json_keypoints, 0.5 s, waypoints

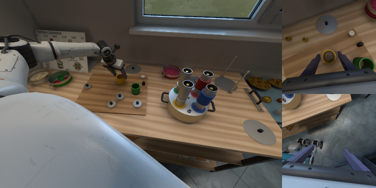R 269 -349 305, 0 0 -100, 0 -100 0, 128. L 531 520 74, 36 10 -93, 26 -97 0, 76. Base. Head 36 49. Camera 133 46 558, 53 39 -75, 59 -81 0
{"right": {"points": [269.4, -349.3, 425.0, 269.5, -275.3, 305.0, 269.3, -423.3, 305.0]}, "left": {"points": [487.4, 507.7, 185.6, 543.1, 473.2, 74.2, 518.5, 565.8, 74.5]}, "base": [0.0, 0.0, 0.000], "head": [0.630, 0.849]}

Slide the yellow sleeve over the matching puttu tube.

{"right": {"points": [269.3, -349.2, 425.1, 269.4, -275.2, 305.1, 269.3, -423.2, 305.1]}, "left": {"points": [487.0, 508.0, 168.2, 543.0, 473.7, 56.9, 518.3, 566.3, 57.1]}, "head": [0.629, 0.849]}
